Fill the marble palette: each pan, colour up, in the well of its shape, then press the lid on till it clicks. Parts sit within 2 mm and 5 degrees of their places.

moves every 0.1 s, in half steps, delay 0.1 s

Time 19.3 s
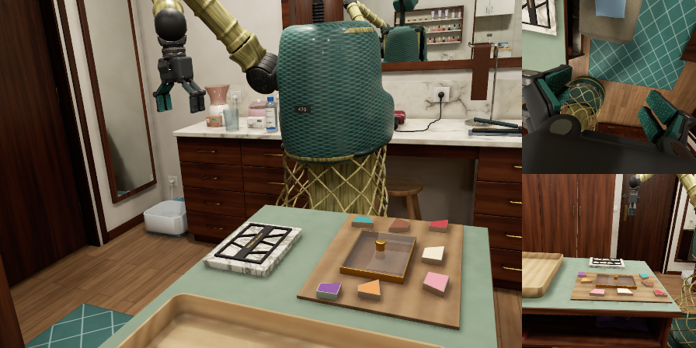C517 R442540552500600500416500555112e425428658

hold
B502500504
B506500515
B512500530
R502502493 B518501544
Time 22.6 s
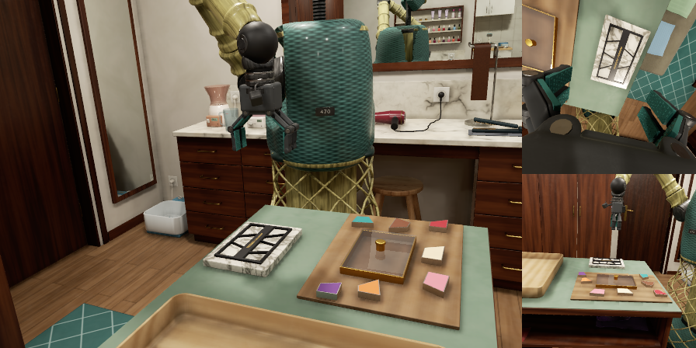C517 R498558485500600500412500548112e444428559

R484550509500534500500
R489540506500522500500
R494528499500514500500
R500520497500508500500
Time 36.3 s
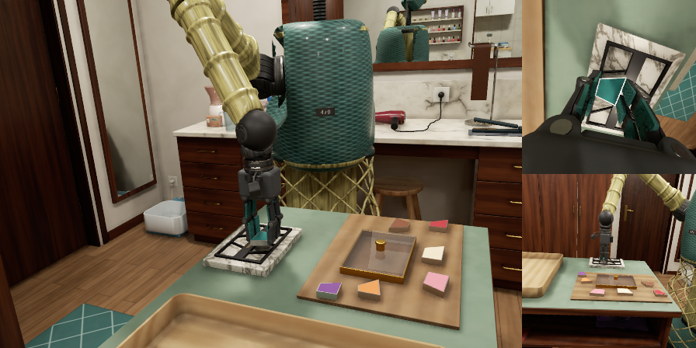C517 R494600471500600500410500544038e449454529

R501518494
R499516496
R499514498
R499512498
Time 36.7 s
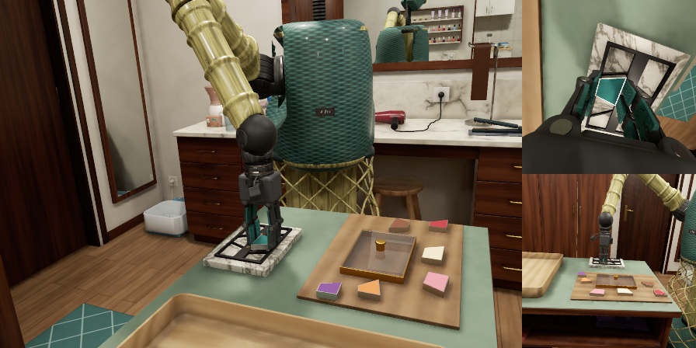C517 R495602470500600500410500544038e449455528

R500514497
R500516497
hold
hold
R497510500
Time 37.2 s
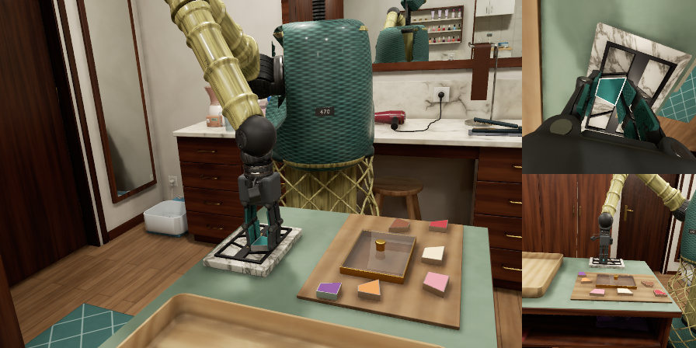C517 R494603470501600500410501544038e449455528

R496504501
hold
R499504498
R499508498
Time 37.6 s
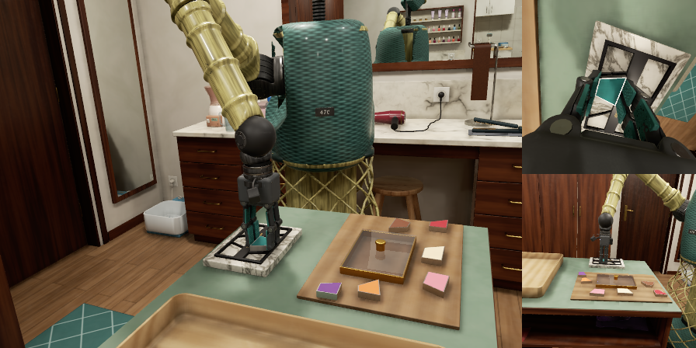C517 R494603471500600500410500544038e450455528

R500510497
R500510497
R500508497
hold
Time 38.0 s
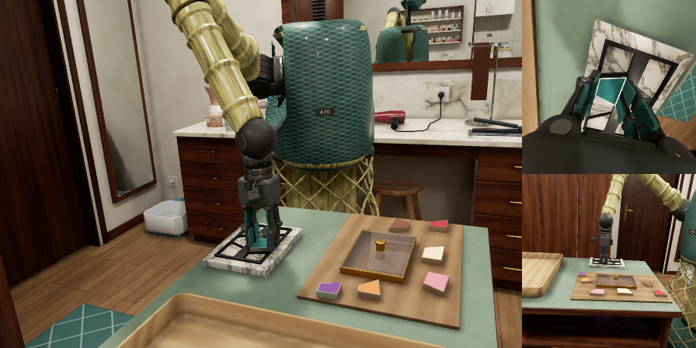C517 R494604471500600500410500544038e450456527

hold
R499506498500500500511
hold
hold
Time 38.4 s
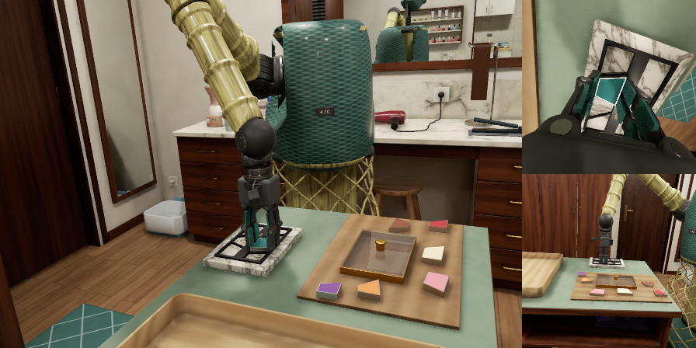C517 R494604471500600500410501544044e450456527

hold
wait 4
R502504496
hold
R501504494
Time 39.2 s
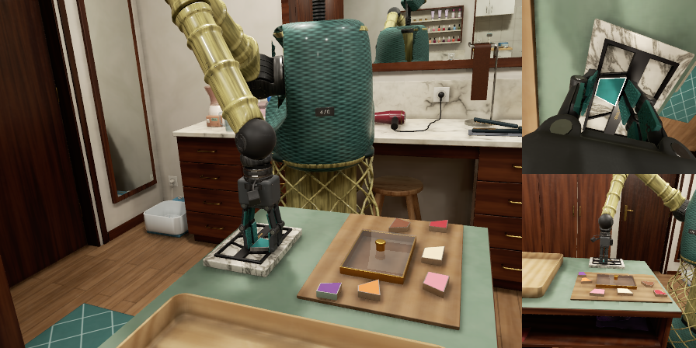C517 R494605471500600500410500544049e450456527

hold
hold
R500498497
R502492496
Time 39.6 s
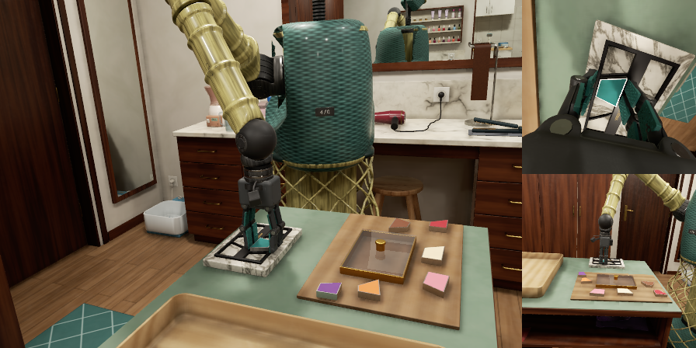C517 R494605471500600500410500544049e450456527

R503482490
R507474482500500500503e495464529
R517466467500498500503e499468526
R527464449500498500503e508474517
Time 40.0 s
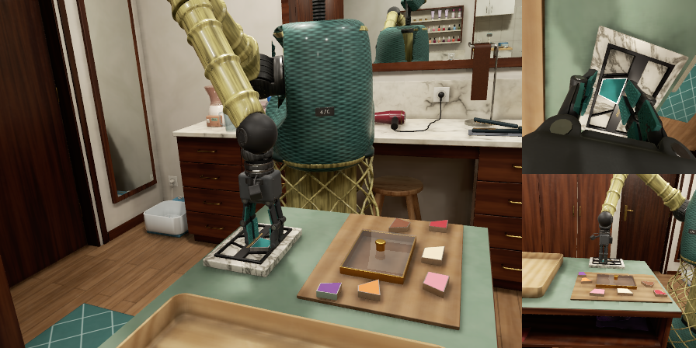C517 R495600469500600499410501544050e450454528

R538468428500498500500e520484503
R547476414501496502500e530496490
R553488404
R555496400500496500503
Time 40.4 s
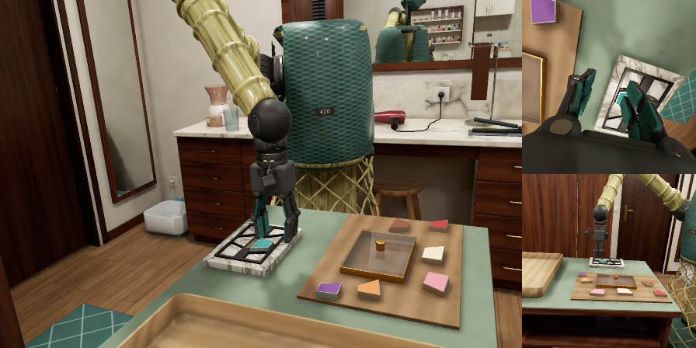C517 R505592453500600500409500542053e456459522

R554502403499496498500
R548508411e537518477
R542512420497498500500e533516480
R535514431
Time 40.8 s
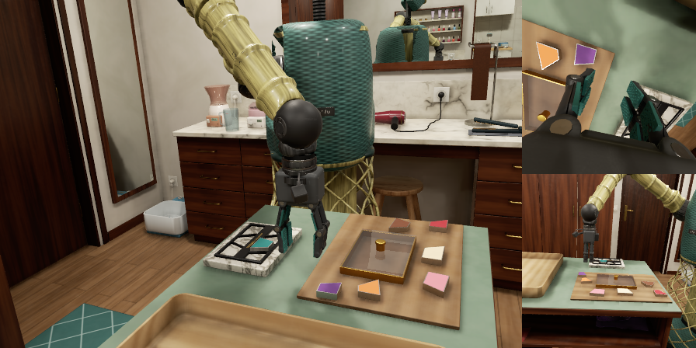C517 R516592434500600501408500540056e466470513

R526518445497498500500
R518520461
R506518475
R499514488499500498500
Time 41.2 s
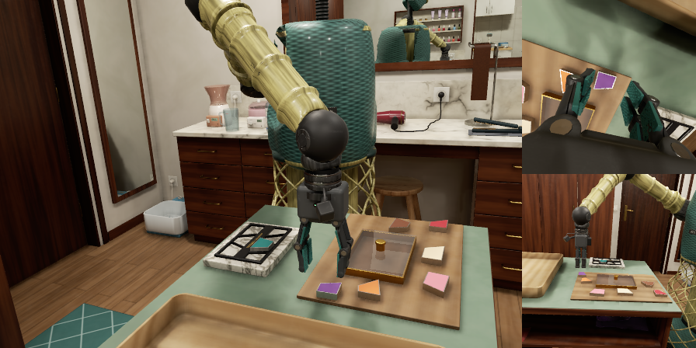C517 R523595423500600500408499539056e470476509

R492508499
R486502505
hold
R486498505
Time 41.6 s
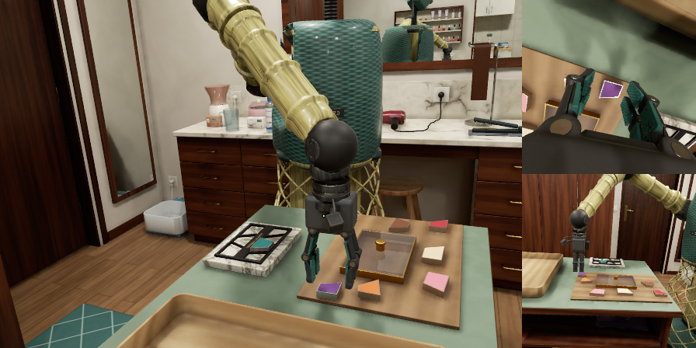C517 R524598421499600500408499539056e468475509

hold
hold
hold
hold
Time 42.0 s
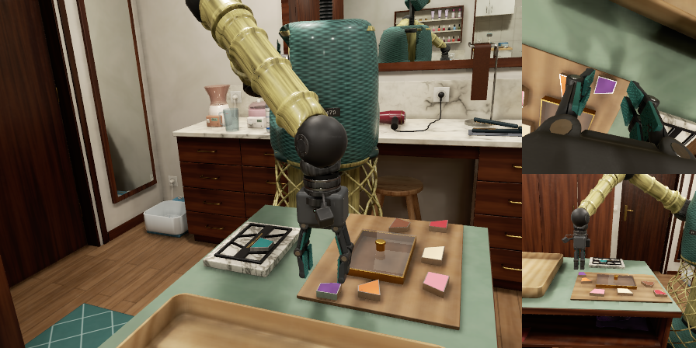C517 R522597423501600499408501539056e468475510

R505508494
R505510494
R504508495
hold
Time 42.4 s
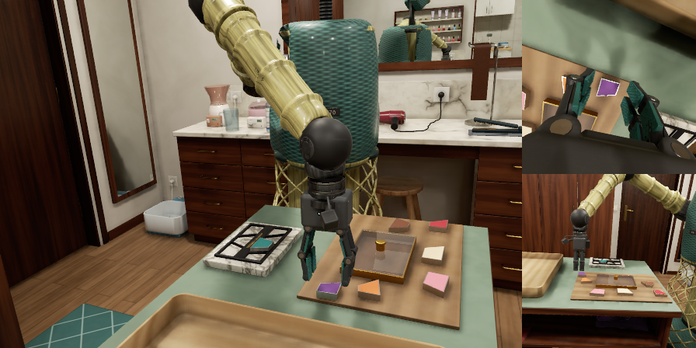C517 R524598421500600500408500539056e470477509

hold
R491500502
hold
R491506502
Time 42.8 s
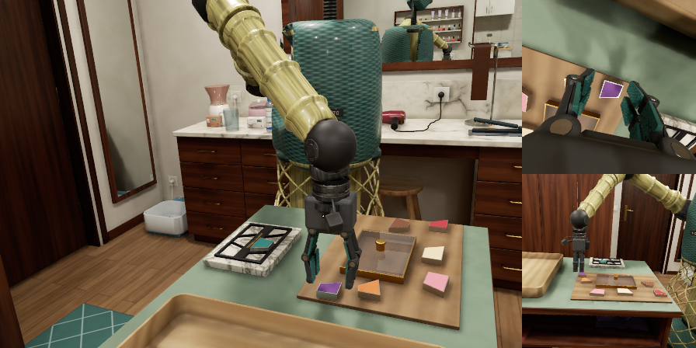C517 R524598421500600500408500539056e468476509

R493518500
R493528498
R495536496
R498536497e536518485
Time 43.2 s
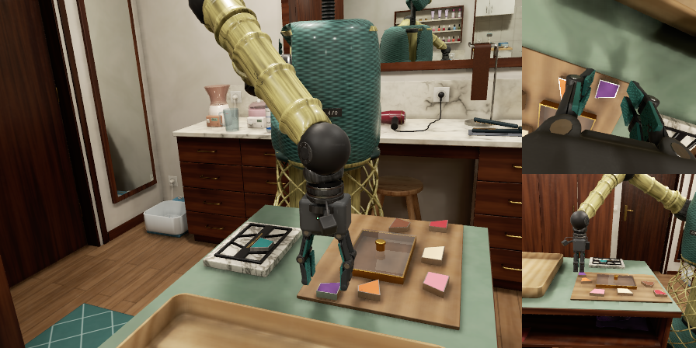C517 R523601421500600500408500539056e468478508

R497530500
R496520501
R496510501
R497506500500502500500
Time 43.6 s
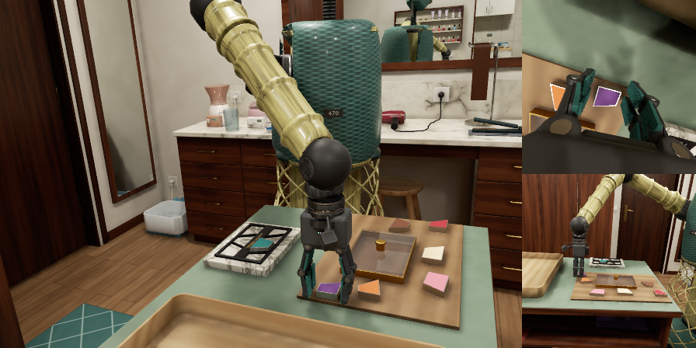C517 R523606421500600500408500539056e468481507

R499504498500502500466
hold
hold
hold
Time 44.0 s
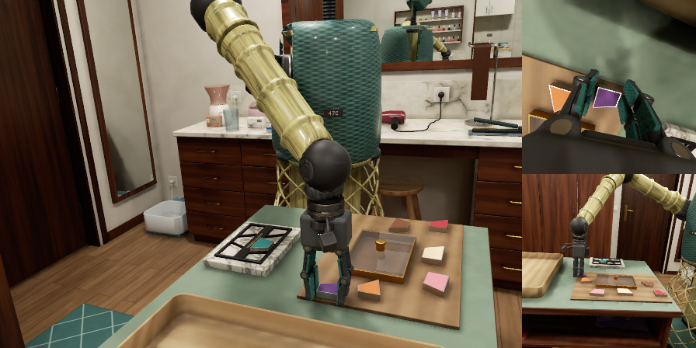C517 R523607421500600500408500540038e468481507

hold
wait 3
R496502501
R495500504
R492498506
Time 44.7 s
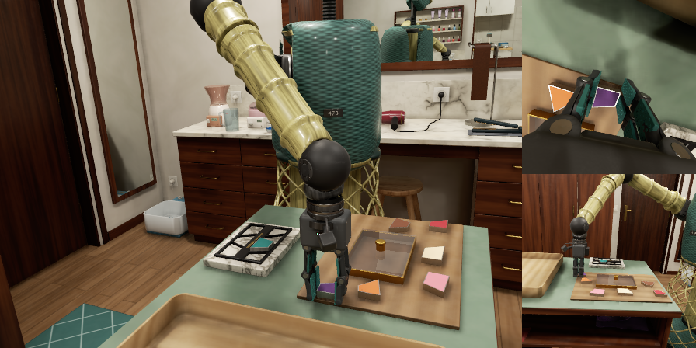C517 R522607421500600500408500540038e468481507

R492498503
hold
hold
hold
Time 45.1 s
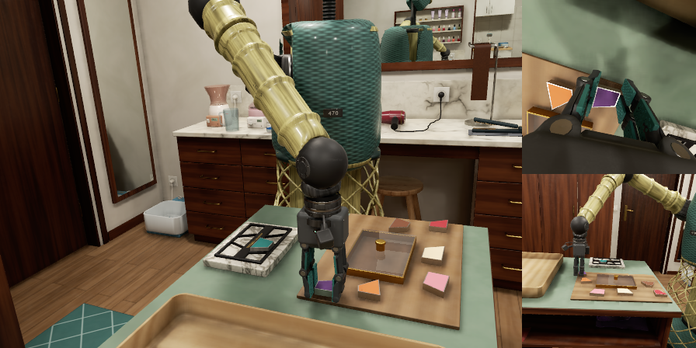C517 R522606422500600500408500540038e467480508

R498498501
R496490501
R491476504
R485466514
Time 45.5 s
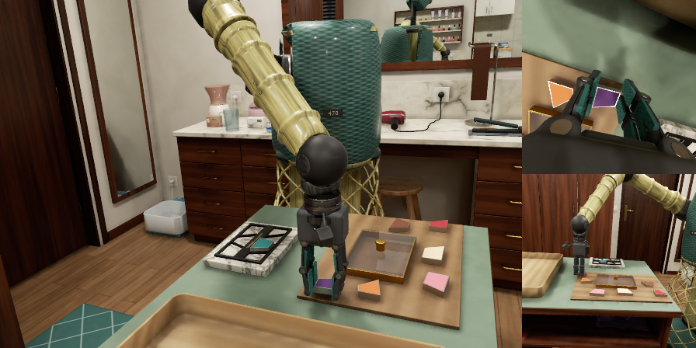C517 R521603423500600500408500540038e467477509

R469456529
R453452544502502499500e492444529
R438458560502504499500e476440538
R425472573e473440543
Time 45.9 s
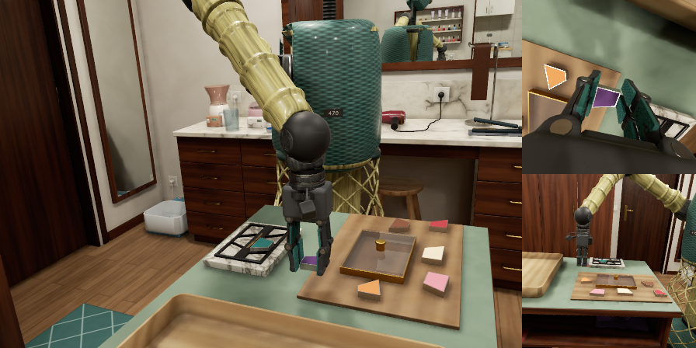C517 R514594430500600499409501541038e461470514

R418486577503504500500e474444545
R419498579e477450543
R425510573503504500500e487460535
R436518561e495468526
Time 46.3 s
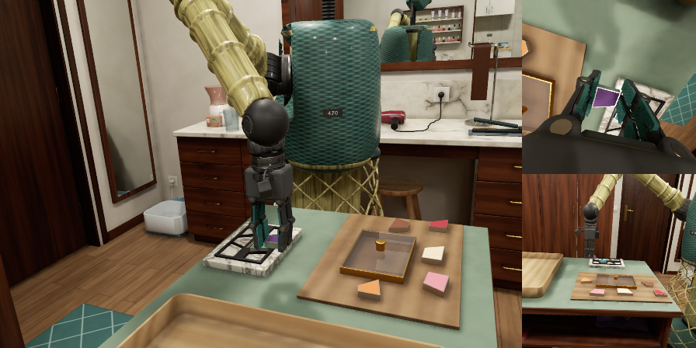C517 R498592447500600499410501543038e447460526

R451524545e505476514
R465528529501502502500e514482505
R484530515
R498530501
